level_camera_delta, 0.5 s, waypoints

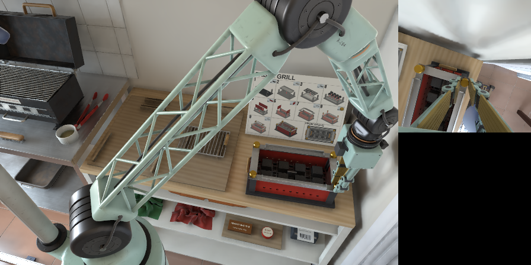R 447 910 594, -1 100 0, -7 0 -100, 25. Base. Camera 1054, -4 72 69, 100 5 0

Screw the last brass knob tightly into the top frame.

R501500500500595500475 B500500500
